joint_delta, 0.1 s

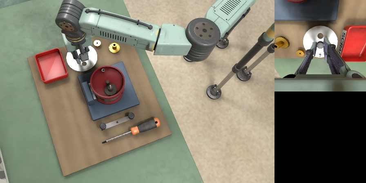R joints -28 97 90 70 -97 -92 54, 847 -81 819, 0 0 -100, 99 -12 0, 20. Torso joints 588. Base. Camera 941 377 1752, -21 -25 -95, -88 48 7

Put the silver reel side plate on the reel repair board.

R500500500500500500500512 B500500500
